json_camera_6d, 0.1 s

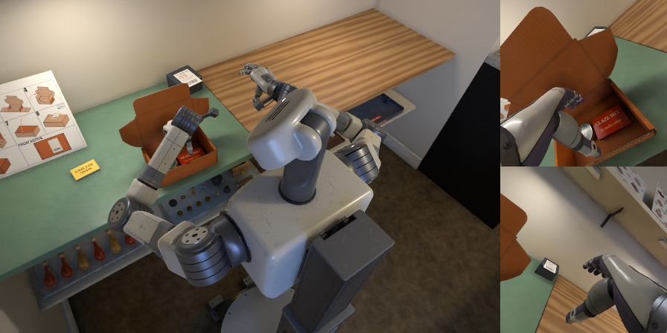R -4 -290 1257, -39 8 92, -41 -91 -10, 92, tips 15 -7 124, 21 100 125, 4 101 125, -13 101 122, -27 97 106. L -237 -87 1245, -3 63 77, 53 67 -53, 92, tips 15 7 124, 21 -100 126, 4 -101 125, -12 -101 122, -28 -100 104. Base. Camera 1873, 3 -64 -77
{"right": {"position": [-0.004, -0.290, 1.257], "rotation": [-0.825, 0.418, -0.380, -0.414, -0.905, -0.099], "gripper": 0.092, "thumb": [0.015, -0.007, 0.124], "index": [0.021, 0.100, 0.125], "middle": [0.004, 0.101, 0.125], "ring": [-0.013, 0.101, 0.122], "little": [-0.027, 0.097, 0.106]}, "left": {"position": [-0.237, -0.087, 1.245], "rotation": [0.849, -0.391, 0.356, 0.528, 0.666, -0.527], "gripper": 0.092, "thumb": [0.015, 0.007, 0.124], "index": [0.021, -0.100, 0.126], "middle": [0.004, -0.101, 0.125], "ring": [-0.012, -0.101, 0.122], "little": [-0.028, -0.100, 0.104]}, "base": [0.000, 0.000, 0.000]}

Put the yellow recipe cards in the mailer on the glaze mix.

{"right": {"position": [-0.004, -0.289, 1.256], "rotation": [-0.825, 0.419, -0.379, -0.414, -0.905, -0.099], "gripper": 0.092, "thumb": [0.015, -0.007, 0.124], "index": [0.021, 0.100, 0.125], "middle": [0.004, 0.101, 0.125], "ring": [-0.012, 0.101, 0.122], "little": [-0.028, 0.101, 0.104]}, "left": {"position": [-0.274, -0.070, 1.211], "rotation": [0.849, -0.392, 0.354, 0.527, 0.664, -0.530], "gripper": 0.093, "thumb": [0.015, 0.007, 0.124], "index": [0.021, -0.099, 0.126], "middle": [0.004, -0.101, 0.124], "ring": [-0.012, -0.101, 0.122], "little": [-0.027, -0.101, 0.105]}, "base": [0.000, 0.000, 0.000]}
